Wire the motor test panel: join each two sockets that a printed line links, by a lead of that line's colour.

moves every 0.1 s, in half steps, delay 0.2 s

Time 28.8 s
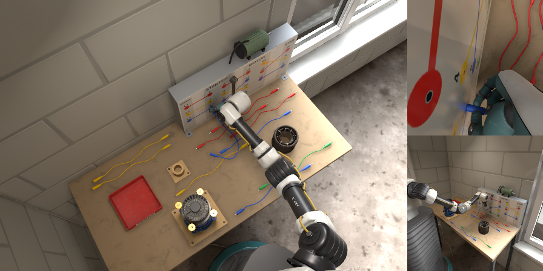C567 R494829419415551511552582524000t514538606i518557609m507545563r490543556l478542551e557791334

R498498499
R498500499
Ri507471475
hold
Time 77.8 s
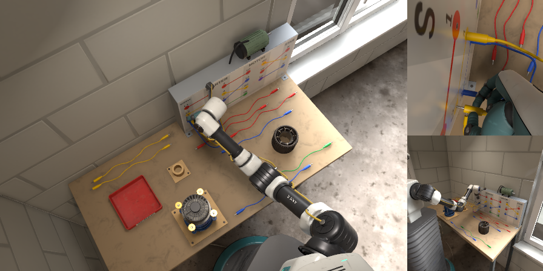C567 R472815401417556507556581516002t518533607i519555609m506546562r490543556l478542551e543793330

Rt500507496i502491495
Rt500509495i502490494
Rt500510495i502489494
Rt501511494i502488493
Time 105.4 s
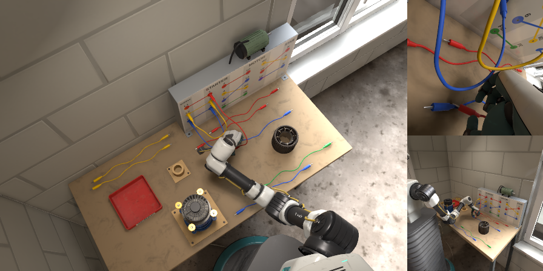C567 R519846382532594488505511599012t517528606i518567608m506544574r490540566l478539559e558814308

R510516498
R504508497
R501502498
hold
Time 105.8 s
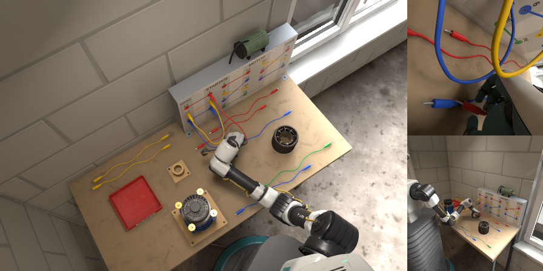C567 R522851383530595489505510599012t517528606i518567608m506544574r490540566l478539559e562816307

hold
hold
R501498498t500505501i500495500
R502500496
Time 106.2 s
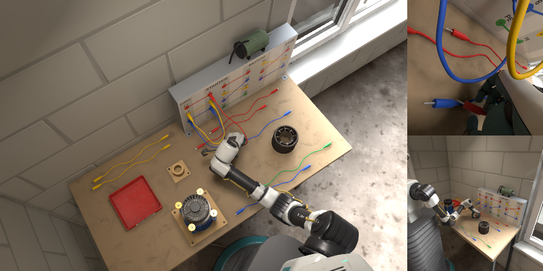C567 R522852383530595489505510599012t517528606i518567608m506544574r490540566l478539559e562816307

Rt500504500i500495500
R500496496501500503500i501494500
R501488494502502505500i501494500
R504482491500502509500t500502500i501494500
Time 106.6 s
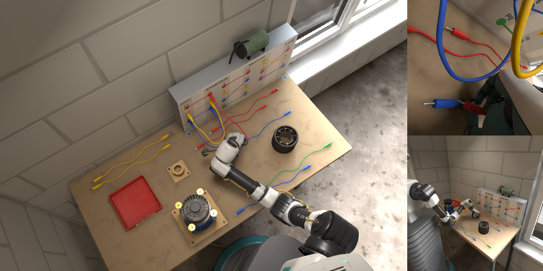C567 R522852382530595489505510599006t517532607i518562608m506544574r490540566l478539559e562816307

R508472488500506513500t500503500
R510466485500508518500t500502499i500496498
R507466486499506515500t501507496i501492495m500500498r500500498l501500498
R506474487499504511500t502512493i503488492m500500497r500500497
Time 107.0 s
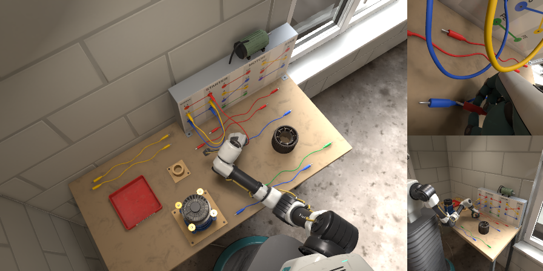C567 R522849381524596488506510599002t517533607i519557609m506544574r490540566l478539559e566816307

R504484493499502506500i503488493m500500497l501501497
Rm500500497r500500497
Rm500500497l500500498
Rt501511495m500500497r499500497l500500498
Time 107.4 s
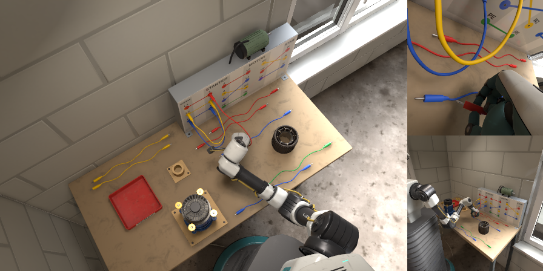C567 R524845379515598487508511599000t518535605i519555608m506544571r491541563l479539557e571817308

Rm500500497l500500498
Rm500500497r500500497l500501498
R499496497502502501500
R497492496499504506500m500500497r500501498l500501498
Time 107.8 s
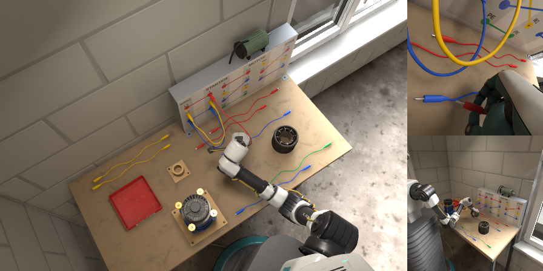C567 R524844379515598487508512599000t518535605i519555608m506544567r490540560l479540554e571817308

R496484496498510513500
R492472494495518522500
R489462490493524532500m500501499r500501499l500501499
R486454488491530540500
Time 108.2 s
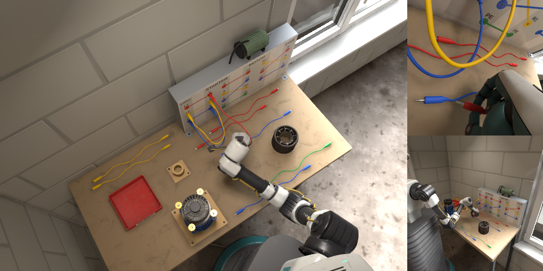C567 R523843379511598486511513599000t518535606i519555608m507544564r490541557l478541552e571816309

R484450487491534545500
R481448488490536546500r499501499
R479446487490536546500
R473444487488536546500
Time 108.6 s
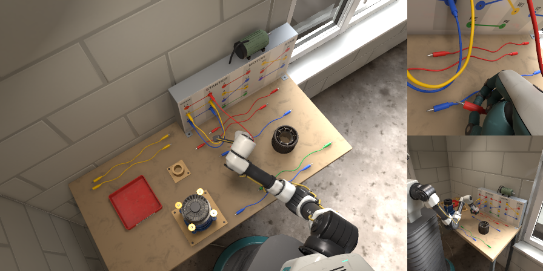C567 R519835377482597482526523594000t517535606i519555608m507545563r490542557l478542551e579814314

R465440485488536546500
R456436485486538545500
R450436484486538542500
R445436488482538540500
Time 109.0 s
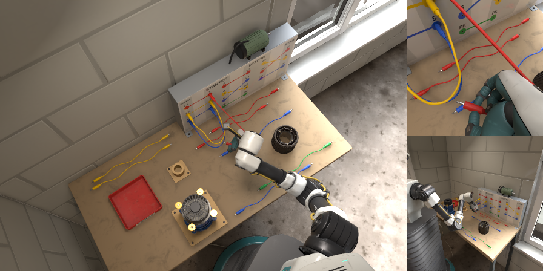C567 R512824375448584483538540583000t517535606i519555608m507545563r489543556l478542551e587810320

R441436497480538539500
R435438514476538535500
R427442533470534529500
R424450553463530524500
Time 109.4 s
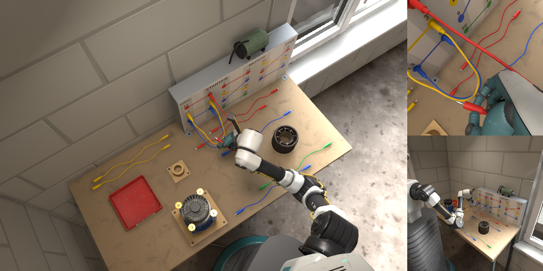C567 R501811374424564491544561566000t517535606i519555608m507545563r489543556l478542551e582809323

R424458567461526520500
R435472568468520515500
R446482562477514511500
R461494550487508507500
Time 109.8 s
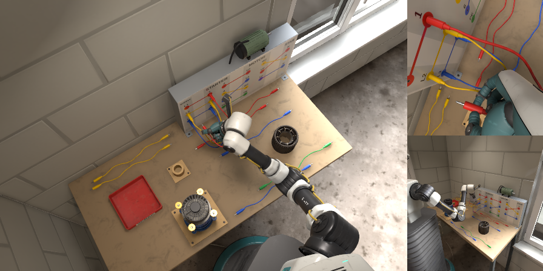C567 R485800384412548495543582538000t517535606i519555608m507545563r489543556l478542551e565802330

R475500541
R486504529499502502500
R491502518
hold
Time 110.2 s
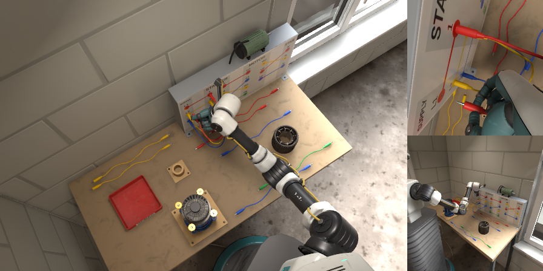C567 R476799395409542496540588525000t517535606i519555608m507545563r489543556l478542551e555795335

hold
hold
R496498494498504499500
R493498492495506497500
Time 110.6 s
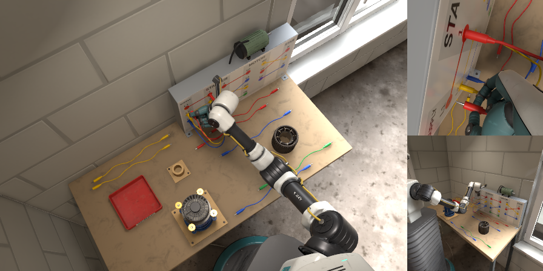C567 R475800398409542496540588525000t517535605i519555608m507545563r489543556l478542551e553793335

R489496495496506496500
R489496499496506496500
R489496504
R492498507
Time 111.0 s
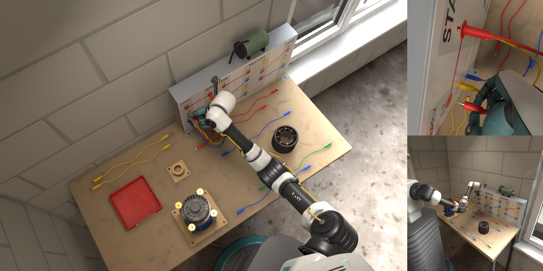C567 R473800398410544498543588521000t517535605i519555608m507545563r489543556l478542551e550793334

R494496508
R496494507
R497494505
R503494504
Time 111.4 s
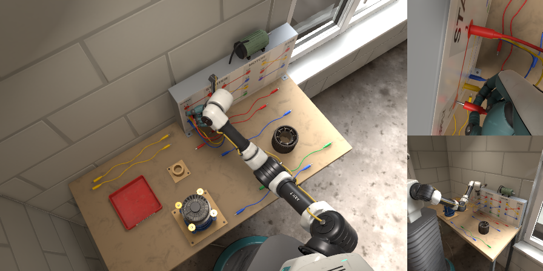C567 R471800399410544499543588519000t517535606i519555608m507545563r489543556l478542551e547791335

R503492504
R505490503
R504492502
hold
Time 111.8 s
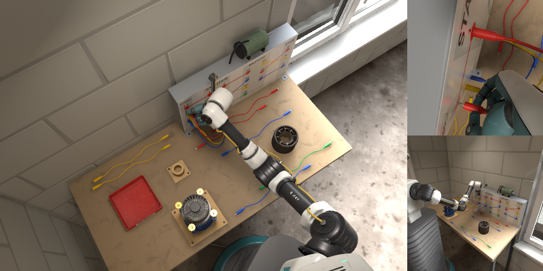C567 R471800400410544499543588519000t517535605i519555608m507545563r489543556l478542551e547790335

R500494500
hold
hold
R504494493
R506494487
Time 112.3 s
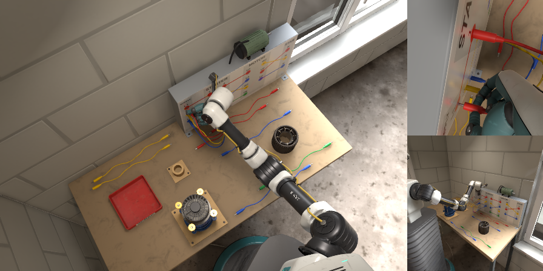C567 R472800401410544499543588519000t517535606i519555608m507545563r489543556l478542551e547790336

R509496482
R508496479t501510495i502489494
R504498484t501506498i501493497
Ri500493496
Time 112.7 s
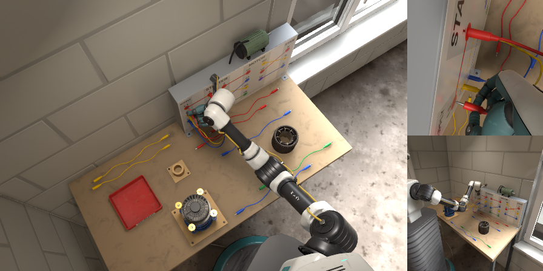C567 R473800399410544499543588519000t517535606i519555608m507545563r489543556l478542551e548791335

R500498496
hold
hold
hold
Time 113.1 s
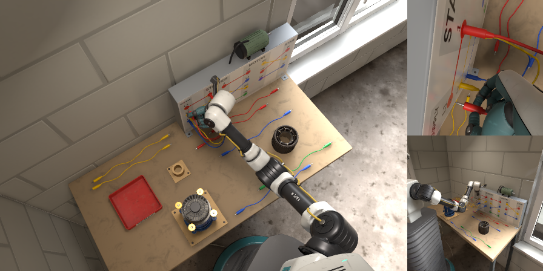C567 R473800398410544499543588519001t517534606i519555608m507545563r489543556l478542551e549792334

R498498499498502499500
R496498500496504498500
R494498504
R493496505
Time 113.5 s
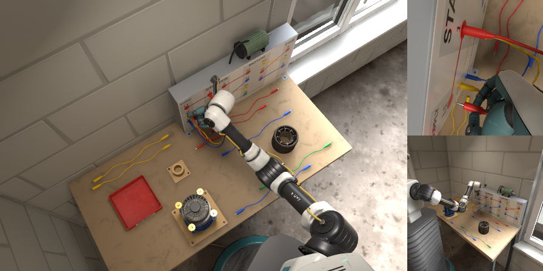C567 R473800398411545499544588518001t517534606i519555608m507545563r489543556l478542551e549792334

R495496506
R496496507
R499494506
R503492504
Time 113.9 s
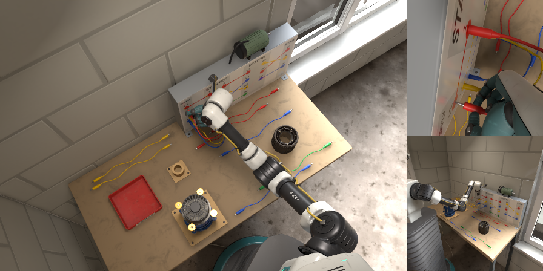C567 R471800399411545500544588517001t517534606i519555608m507545563r489543556l478542551e546790335

R505490503t500507497
R505490503t501508496i502491495
Rt502509496i502490495
Rt502510495i502489494
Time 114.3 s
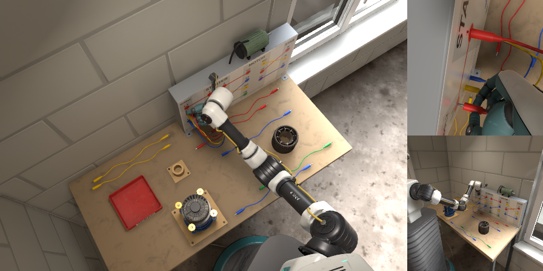C567 R472800401411545500544588517001t516535606i519555608m507545563r489543556l478542551e546789335

R500494500t502512494i502488493
Ri502487492
hold
Rt503512494
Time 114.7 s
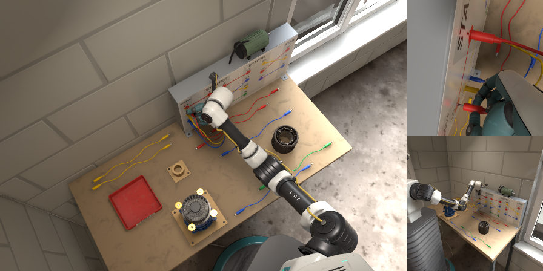C567 R472800401411545500544588517000t516535606i519555608m507545563r489543556l478542551e546789336

R502494496
R505494489
R508494484
R508496479
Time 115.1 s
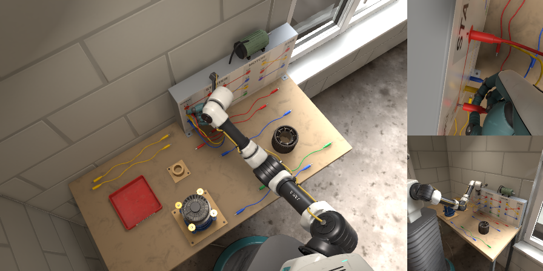C567 R472800401411545500544588517000t517535606i520555608m507545563r489543556l478542551e547789336

R507498481t502510495i501489494
Rt501507497i500492496
Rt501505498i501494497
R499496497
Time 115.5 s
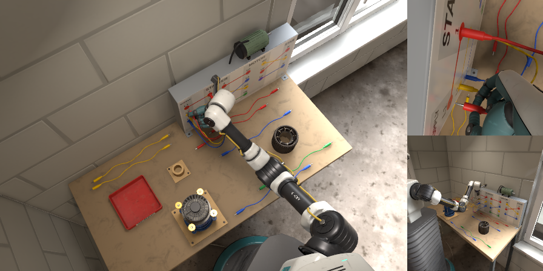C567 R474800398411545500544588517000t517535606i519555608m507545563r489543556l478542551e549792335

hold
Rt501506497
R500496496
R496498496498504499500
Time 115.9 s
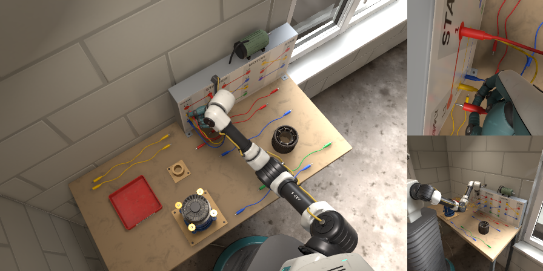C567 R474800398411545500544588517001t517534606i519555609m507545563r489543556l478542551e549792335

R492502498496506498500
R490500502
R493498505
R496496507
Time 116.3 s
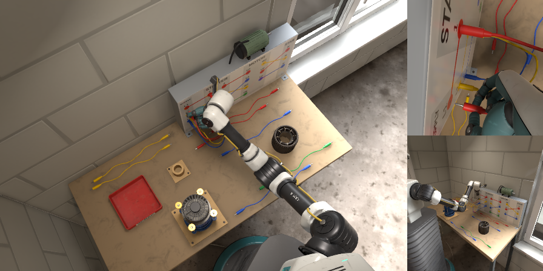C567 R472800398411546501545588514001t517534606i519555609m507545563r489543556l478542551e547791334

R496496507
R501492507
R504490506
R504490504
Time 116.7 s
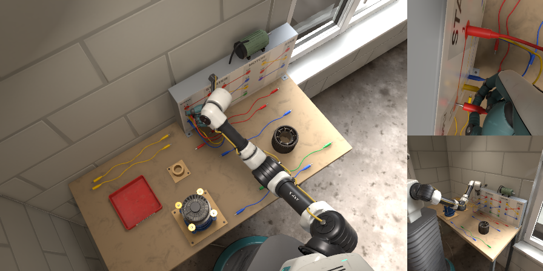C567 R471800400411546501545588514001t517534606i519555609m507545563r489543556l478542551e546790335

Rt502507497i501492495
Rt502508496i501491494
Rt502510496i501490494
Rt502511495i502489494
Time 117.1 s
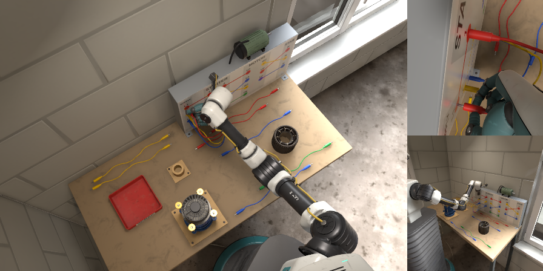C567 R472800401411546501545588514001t517535606i519555609m507545563r489543556l478542551e545789335

Rt502512494i502488493
R500496500502500501500
R497496501504500502500i502487492
R496496503
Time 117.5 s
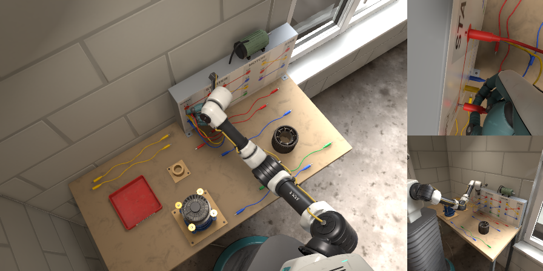C567 R472800401411546501545588514000t516535606i520555609m507545563r489543556l478542551e545789335

R496494504
R496494504502500501500
hold
hold
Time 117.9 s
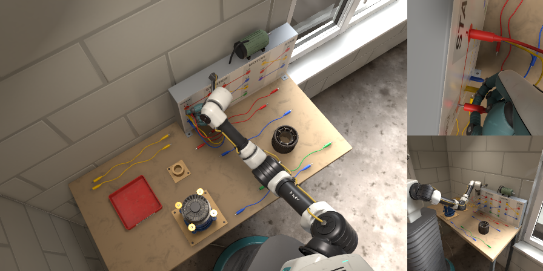C567 R471800401411545502545588515000t516536606i520555608m507545563r489543556l478542551e545789335

hold
R496494503498502499500
R494494504496504498500
R495494502497502496500
R496492504
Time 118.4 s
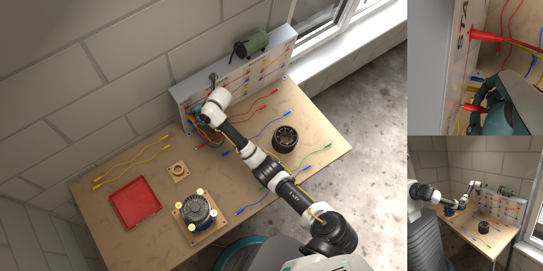C567 R471800401411545502545588515000t516536606i520555608m507545563r489543556l478542551e545789335

R496494504500500500500
hold
hold
R498494504
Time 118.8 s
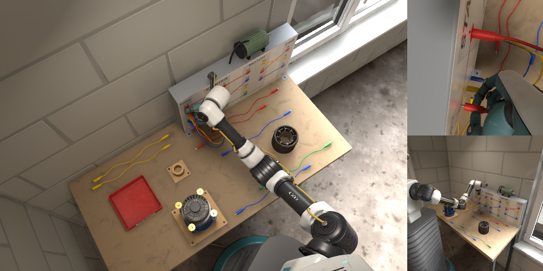C567 R471800402412547502547588513000t516536605i520555608m507545563r489543556l478542551e543787335

hold
R498496499t503507497i501492495m500499502r500500502l501499501
R500496496500500500500t502499500i499502498m500499506r500499503l501498505
Rt502494501i498509499m500498508r501498508
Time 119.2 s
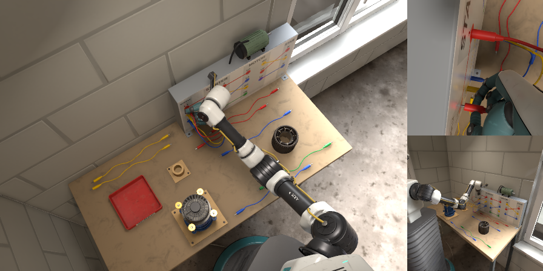C567 R471800402412547502546588512000t515536605i520555608m507545563r489543556l478542551e543787336

Rt502493502i498510500m500499508r500499505
Rt501493501i498508500m500500506r500499504l500500502
Rt500498500i499503500m500501505r500500504l500500502
Rr500500505
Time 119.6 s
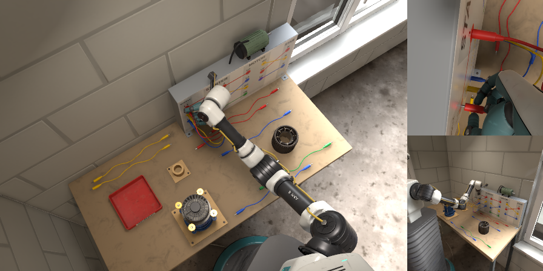C567 R471800402412547503546588512008t517530607i518563607m507543571r490541562l478540556e544787336

Rm499501503r500500505l500500502
hold
hold
Rl501499501
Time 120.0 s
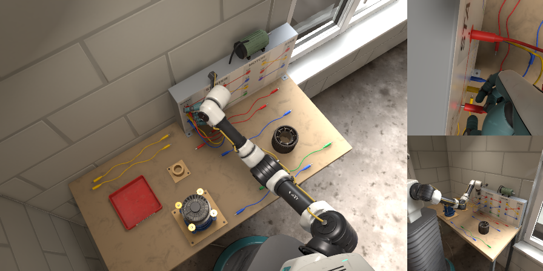C567 R471800402412547502547588512012t518528607i517566607m506543574r490540568l478540558e544787336

R498500495502498501500i500499500r500500499
R498500495505496503500m500501502
R500498496507492504500
R503498495511490505500r500500499
R503498495510490507500r500500499
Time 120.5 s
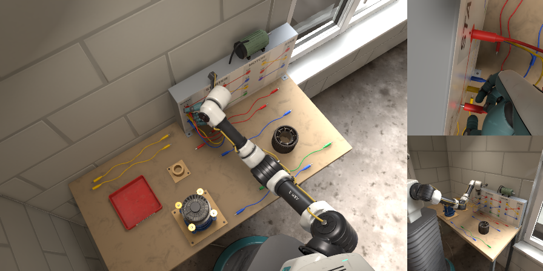C567 R471800402411546501545588515011t518528607i517566608m506543574r490540568l479539560e544788335

R503498495508490506500m500501502r500500499
R499496497507494504500r500500499
R499496497
R500496496502500501500
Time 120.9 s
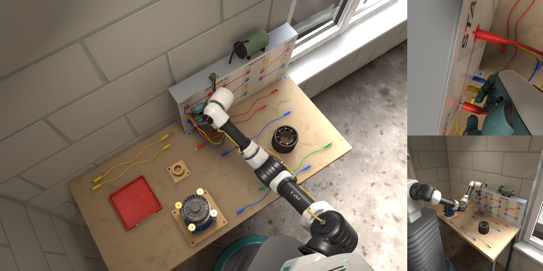C567 R471800401409542497541588523012t517528607i517566608m506544575r490540567l479539560e548790335

hold
Rm501500500
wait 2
R501496498m500499499
R501496498500498500500
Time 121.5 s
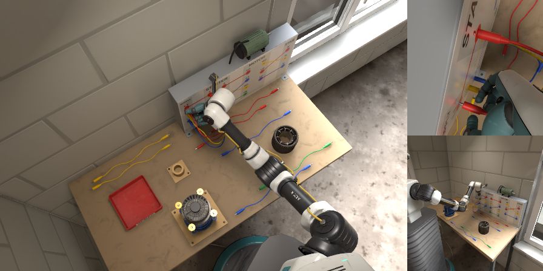C567 R471800401409542498540588524012t517528607i517565607m507544575r490540567l479539560e548791335

R501494498
Rm499500500
R501494498
hold
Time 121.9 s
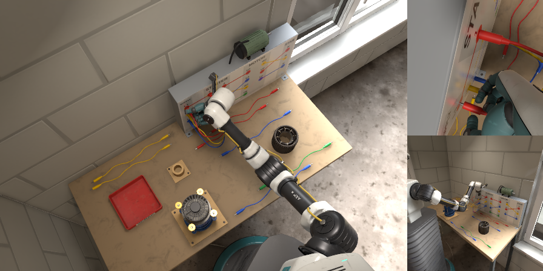C567 R471800401409542497540588525011t517528607i517565607m507543575r490540566l479539560e548790336

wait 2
Rt500505500i500495500
hold
Ri501495500
Rt500502500i501495500
Ri501495500
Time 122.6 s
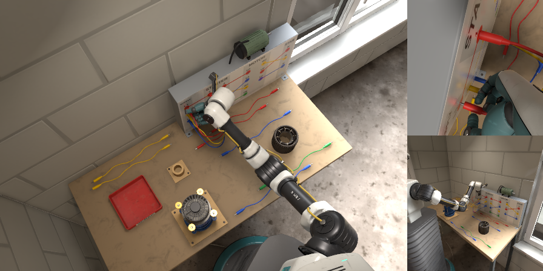C567 R471799401409542497540588525006t517532607i518562608m506543575r490540566l479539560e548790336

Rt500502500i500495500
Rt500501499i500497499m500500499r500500499
Rt501506496i501494496m500500497r500500497l500500498
Rt501510494i502490493m500500497
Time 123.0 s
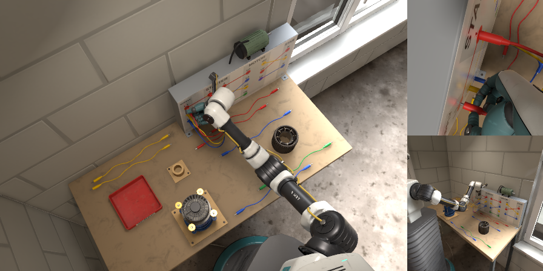C567 R472799401409542497540588525002t517534607i519558608m506543575r490540566l479539560e548790336

Rt501511494m500500497r500500497l501500497
Rt501511495i502489495m500500497r500500497
Ri502489495m500500497r500500497l501501498
Rm500500497r500500497l500500498
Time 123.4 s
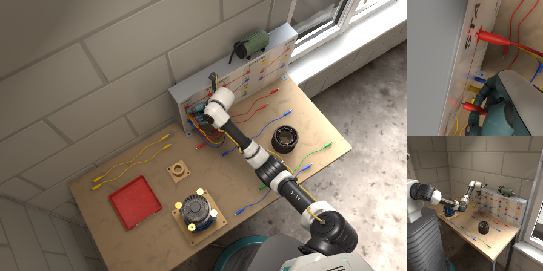C567 R471800401409542497540588525000t518535605i519556607m506543571r490540564l479539557e548790336

Rm500500497r500500497l500500498
hold
R501496498t502513493i503487492m500500497r500501498l500501498
R498494504t503522486i505480485m500501498
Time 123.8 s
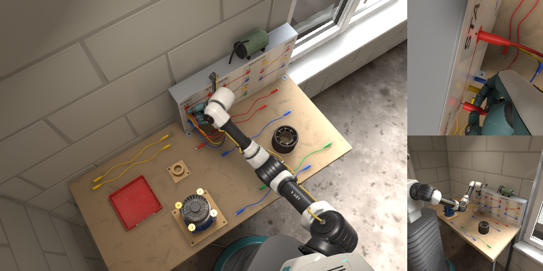C567 R471799401409542497540588525000t518535606i519556608m506544567r490540560l479539554e548790336

R496494509498498499500t504526481i506476480m500501498l500501498
R491492513m500501498r500501499
R489492517t505526482i506475480l500501499
R488492519r499501499l500501499
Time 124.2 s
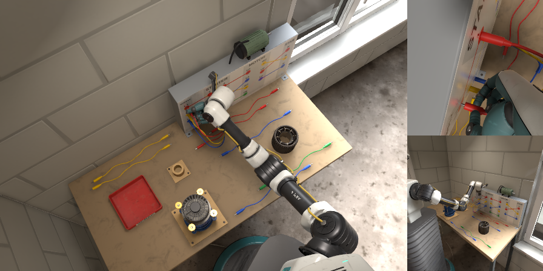C567 R471799402410543495540588524000t517536605i519556607m506545564r490541558l479541552e548789336

R487492518r499501499
R487492516
hold
R495496502t507525482r500501499
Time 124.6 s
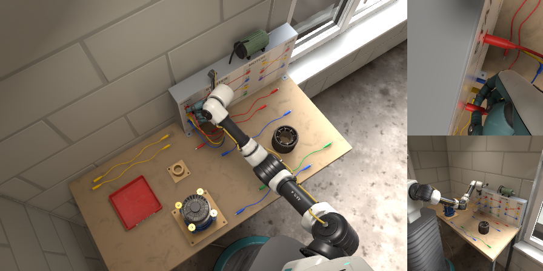C567 R471799404410543496541588524000t515537605i518557608m506545563r490542557l478542551e546787337

R498496499
R498498499
hold
R496496498
